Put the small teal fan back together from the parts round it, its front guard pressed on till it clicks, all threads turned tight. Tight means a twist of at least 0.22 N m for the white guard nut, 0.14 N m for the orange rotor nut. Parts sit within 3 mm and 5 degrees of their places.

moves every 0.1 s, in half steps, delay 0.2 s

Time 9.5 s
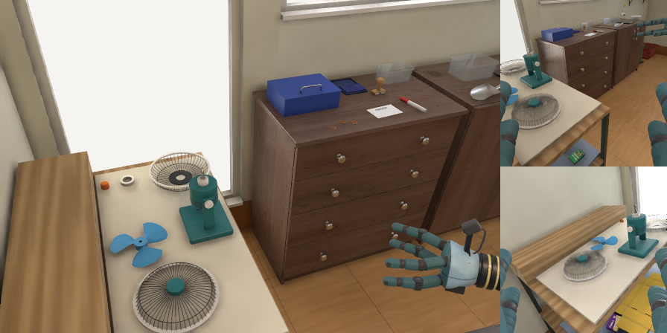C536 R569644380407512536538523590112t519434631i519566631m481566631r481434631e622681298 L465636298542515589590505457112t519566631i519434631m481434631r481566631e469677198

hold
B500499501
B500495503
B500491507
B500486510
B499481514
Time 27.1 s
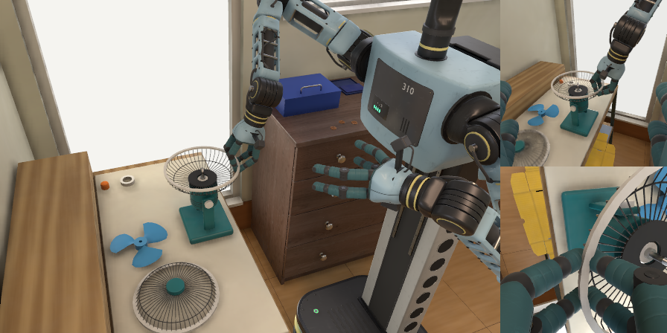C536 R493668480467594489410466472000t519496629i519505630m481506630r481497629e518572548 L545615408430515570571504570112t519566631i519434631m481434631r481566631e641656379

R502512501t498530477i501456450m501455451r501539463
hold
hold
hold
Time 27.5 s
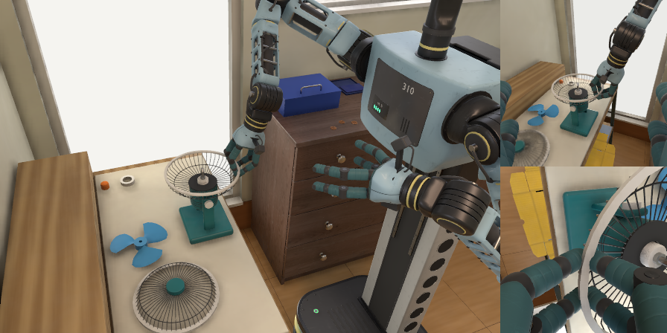C536 R493671480467594489410466472000t519496629i519505630m481506630r481497629e517574547 L545615408430515570571505570112t519566631i519434631m481434631r481566631e641656379

R501500503t499524484i501461465m501461466r501532475
R501502503t500509495i500484491m500484491r500512493
Rt500499500i500501500m500501500r500499500
Rt500497500i500503500m500503500r500497500
R502500501t500496500i500505500m500505500r500496500
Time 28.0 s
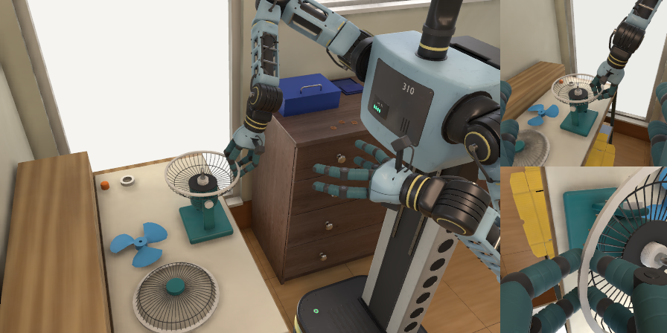C536 R493672480467594489410466472000t519495630i519506631m481507631r481496629e516574547 L545615408430515570571505570112t519566631i519434631m481434631r481566631e641656379

Rt499486501i500514500m500514500r500485501
Rt499485501i500515500r500485501
Rt500490501i500509500m500508500r500489501
hold
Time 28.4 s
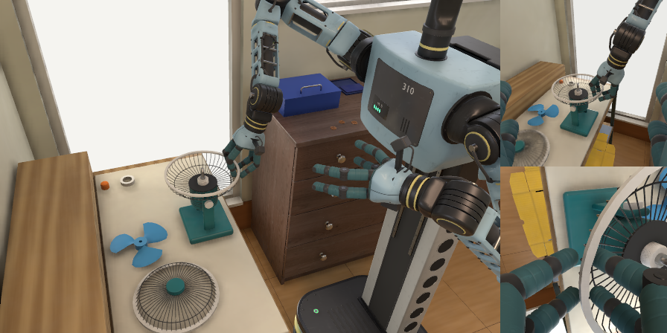C536 R493672480467594489410465472014t519485630i519515631m481516631r481487630e516574547 L545615408430515570571504570112t519566631i519434631m481434631r481566631e641656379

hold
R504490501t500501500
R507478503
R515458506
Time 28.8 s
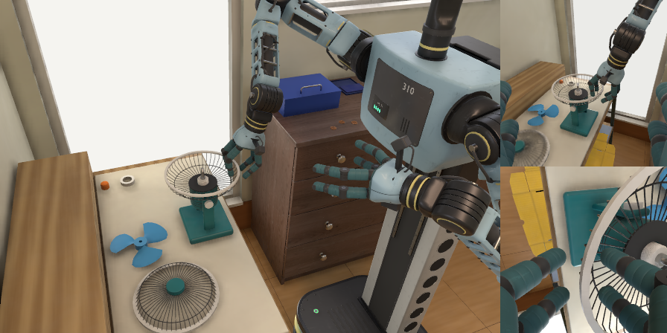C536 R493672480467594489410465472027t519478631i519521631m481521631r481480631e516574547 L545615408430515570571505570112t519566631i519434631m481434631r481566631e641656379

R522440508t500496500i500504500m500504500r500496500
R527424508t500488500i500512500m500512500r500488500
R529418509r500488500
R525428507
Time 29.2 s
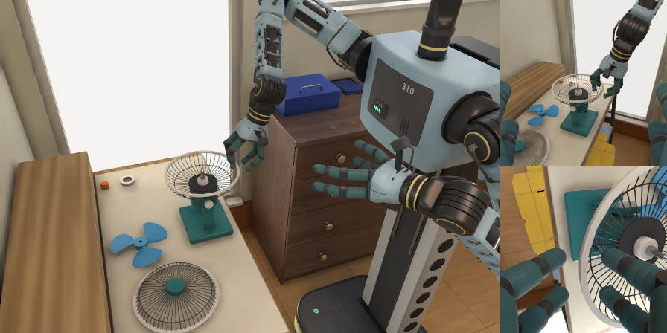C536 R495664481467594489410465472030t519477631i519523631m481523631r481477631e519571550 L545615408430515570571504570112t519566631i519434631m481434631r481566631e641656379

R519446507
R511468504
R506486502
hold
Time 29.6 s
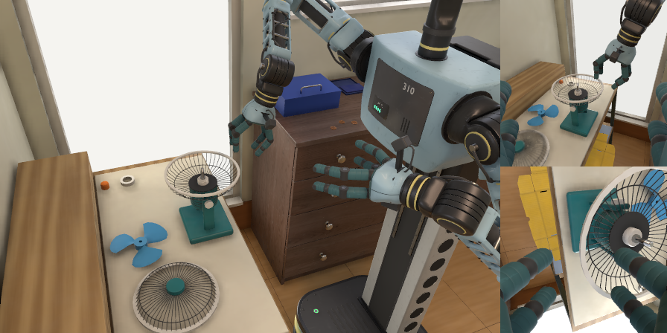C536 R499654482467594489410465472048t519468631i519532631m481532631r481468631e524567555 L545615408430515570571505570112t519566631i519434631m481434631r481566631e641656379

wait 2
R501498503
R489492513503500503500
R463478535505498510500e512510530
R430460566511498517500e526518557
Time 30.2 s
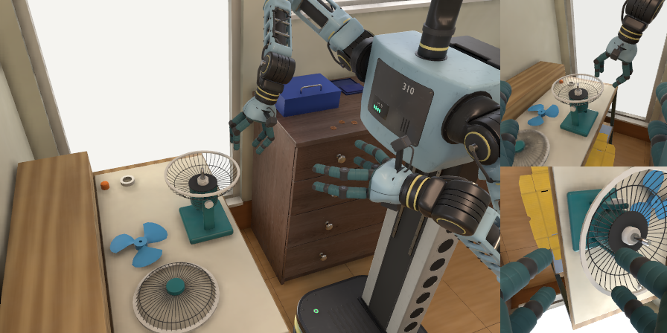C536 R500652482467594489410465472049t519468631i519533631m481532631r481467631e525566556 L545615408430515570571505570112t519566631i519434631m481434631r481566631e641656379

R406446601515496523500e540530581
R393438637522494526500e553546597
R394440667528492521500e561568604
R409454684533488515500
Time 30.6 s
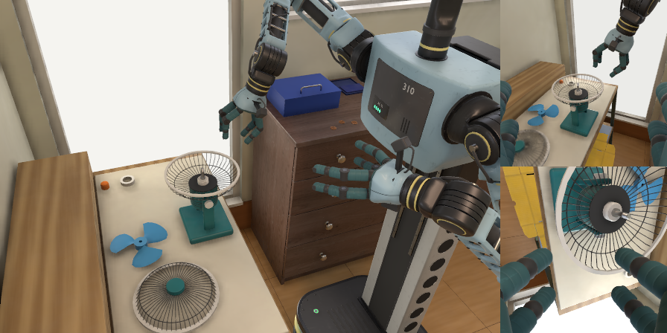C536 R489647491460591493414460469049t519468631i519533631m481532631r481467631e529569564 L545615408430515570571504570112t519566631i519434631m481434631r481566631e641656379

R433480684535482505500
R458512664534474494500
R480542627530464482500
R496566580527452474500e511654511
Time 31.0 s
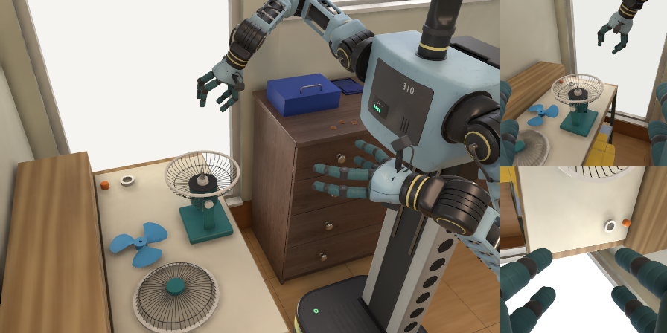C536 R473638520452587504421458456049t519467631i519533631m481533631r481467631e540584583 L545615409430515570571505570112t519566631i519434631m481434631r481566631e641656379

R506578530522442470500e495648485
R511576487518436470500e478636462
R512564457514434473500e467618447
R510548444512440479500e465594444
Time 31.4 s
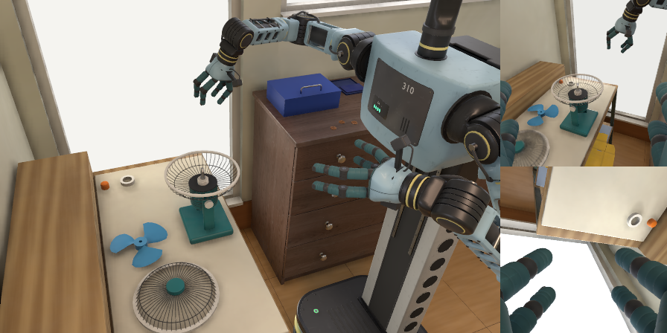C536 R470647537461592506431475432049t519467631i519533631m481533631r481467631e543611587 L545615409430515570571504570112t519566631i519434631m481434631r481566631e641656379

R508532445508452486500e470568450
R507520460505468491500e479542464
R507508477501482496500
hold
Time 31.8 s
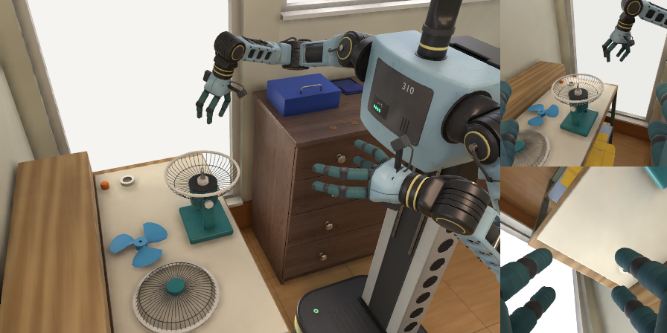C536 R471656530473596501454488412049t519467631i519533631m481533631r481467631e538629578 L545615409430515570571505570112t519566631i519434631m481434631r481566631e641656379

hold
R502500501500500500500
hold
hold
